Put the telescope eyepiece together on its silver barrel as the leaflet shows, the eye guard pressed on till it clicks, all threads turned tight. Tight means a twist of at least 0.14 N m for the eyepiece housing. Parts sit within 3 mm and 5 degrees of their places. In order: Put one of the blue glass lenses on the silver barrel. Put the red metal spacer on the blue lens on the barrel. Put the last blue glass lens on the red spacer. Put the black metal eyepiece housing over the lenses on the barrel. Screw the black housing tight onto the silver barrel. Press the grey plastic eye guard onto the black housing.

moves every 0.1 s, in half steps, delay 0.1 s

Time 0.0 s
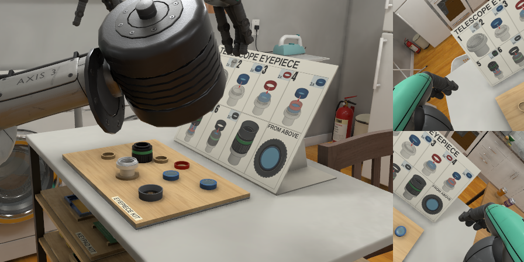C516 R503519442500600501579499561096t515488623i521606624m504606625r487607622l472604602e493512351 L440514531501600500421501439096t515512623i521394624m504394625r487393622l472396602e353518515

hold
Lm500502500
Li498500500m500519499r500511501l500502501
Li496500500m500544485r500542494l502524507
Li495500500m501555462r502563467l506554496
Lm502541456r503551448l507561468
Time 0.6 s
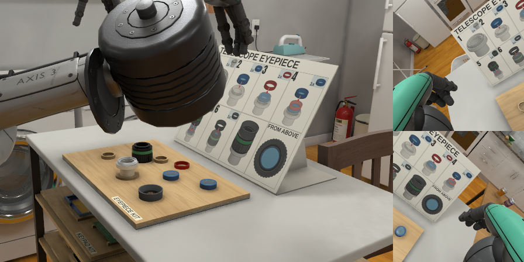C516 R503519442500600501579499561096t515488623i521606624m504606625r487607622l472604602e493512351 L440514531501600500421501439080t515512623i517394624m504439609r488438613l474424609e353518515

Li498500500m502517469r502523457l505538455
Lm501504488l501510466
Lm500501494l500499484
Li500501500m500500496r500499495
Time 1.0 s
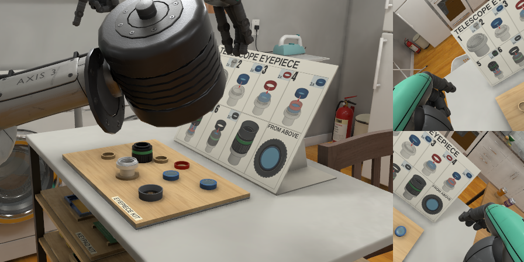C516 R503519442500600501579499561096t515488623i521606624m504606625r487607622l472604602e493512351 L440514531501600500421501439072t515512623i515395624m506457578r490461570l478461563e353518515

L506504494t500494501i500506501l501500496
L514512488t500489501i500511501
L526524476t500488501i500514498m500500499
L536536466t500489499i500514492
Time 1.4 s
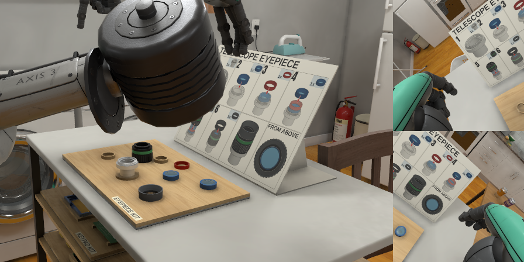C516 R503519442500600501579499561096t515488623i521606624m504606625r487607622l472604602e493512352 L443517529501600500421501439055t515502624i516407625m506456575r490460566l479461559e355519515

L548546455t500489493i500514484
L557554447t500488485i500510485
L564560443t501490484i500503492
L565562440t500492494i500503497e546508497
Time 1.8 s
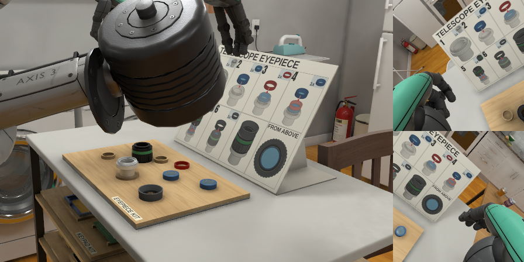C516 R503519442500600501579499561096t515488623i521606624m504606625r487607622l472604602e493512352 L455528518500600500421501439033t516487611i516422608m506456574r490460566l479461559e362522516

L565562440t500490501i502510497m500500498r500500498l500500498
R499498498 L563562441t499499499i500501499m500500501r501500500l500500501
L563564441t500502496m500500501r500500501l500500501
L563564441500500500500m500500501r500500501
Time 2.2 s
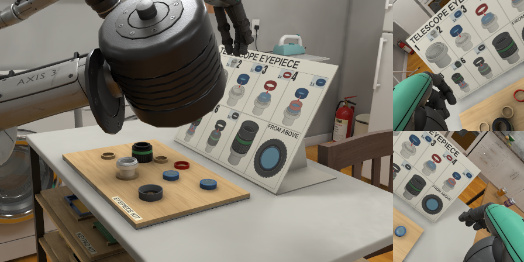C516 R503519442500600501579499561096t515488623i521606624m504606625r487607622l472604602e493512352 L470544504500600500421500439028t516483608i516424607m506456575r490460566l479461560e373525514

L564564443
L564564443e562516479
L563564441i500499501e558514477
L562564442
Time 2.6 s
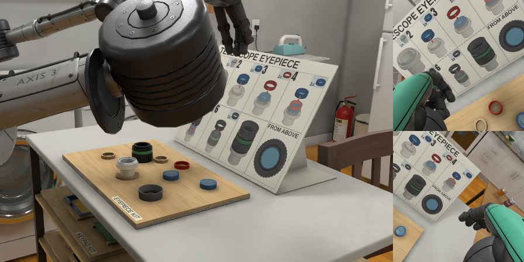C516 R503519442500600501579499561096t515488623i521606624m504606625r487607622l472604602e493512351 L484558492500600500421500439030t516484607i516422608m506456574r490460566l479461560e386528510

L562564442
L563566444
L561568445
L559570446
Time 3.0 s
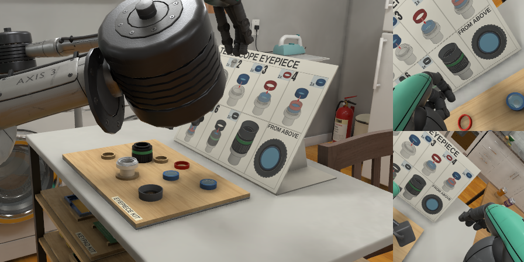C516 R503519442500600501579499561096t515488623i521606624m504606625r487607622l472604602e493512351 L496570481499600500421500439030t516484607i516422608m506456574r490460566l479461560e399534502

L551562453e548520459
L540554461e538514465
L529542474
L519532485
